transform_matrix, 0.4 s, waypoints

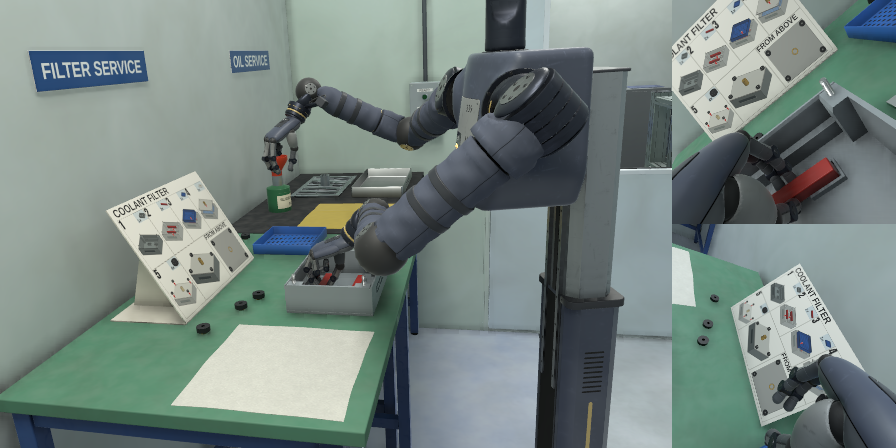R 502 -461 1122, 0 0 -100, 87 50 0, 26, tips 15 27 124, 24 68 126, 7 67 125, -10 41 66, -22 39 60. L 411 -214 880, 16 -4 -99, -95 26 -17, 13, tips 16 -33 124, 24 -62 125, 6 -62 125, -10 -43 55, -22 -41 51. Base. Camera 397 1051 1396, -2 -96 -28, -100 4 -6
right matrix: -0.497 0.868 0.001 0.502 0.868 0.497 0.000 -0.461 0.000 0.001 -1.000 1.122; gripper: 0.026; thumb: 0.015 0.027 0.124; index: 0.024 0.068 0.126; middle: 0.007 0.067 0.125; ring: -0.010 0.041 0.066; little: -0.022 0.039 0.060
left matrix: -0.268 -0.950 0.160 0.411 -0.963 0.265 -0.044 -0.214 0.000 -0.167 -0.986 0.880; gripper: 0.013; thumb: 0.016 -0.033 0.124; index: 0.024 -0.062 0.125; middle: 0.006 -0.062 0.125; ring: -0.010 -0.043 0.055; little: -0.022 -0.041 0.051
base: 0.000 0.000 0.000

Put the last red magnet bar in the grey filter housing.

right matrix: -0.497 0.868 0.001 0.501 0.868 0.497 0.000 -0.461 -0.001 0.001 -1.000 1.122
left matrix: -0.268 -0.950 0.162 0.410 -0.963 0.264 -0.045 -0.214 0.000 -0.168 -0.986 0.877; gripper: 0.000; thumb: 0.017 -0.048 0.119; index: 0.023 -0.055 0.123; middle: 0.006 -0.055 0.122; ring: -0.010 -0.044 0.055; little: -0.021 -0.041 0.051
